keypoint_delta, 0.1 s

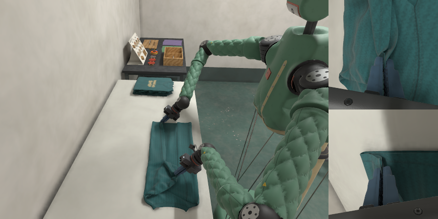R -1 899 1262, -65 76 4, 76 65 -4, 3. L 78 891 785, -65 76 4, 76 65 -4, 4. Base. Camera 936, 1 54 84, 100 -1 0

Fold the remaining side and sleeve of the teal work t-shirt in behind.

R502502501502502499495496499 L501504499496497501503502501 B500500500
